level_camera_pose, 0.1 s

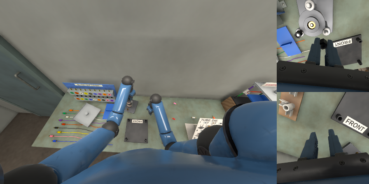R 117 756 331, 0 100 0, -83 0 -56, 28. L -75 683 432, 0 100 2, 86 1 -52, 16. Base. Camera 901, 0 81 59, 100 0 0
R529689333500600500417500444028 L481671358500600502586501448016 B500500500

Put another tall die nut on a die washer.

L484671359500600500587500451007
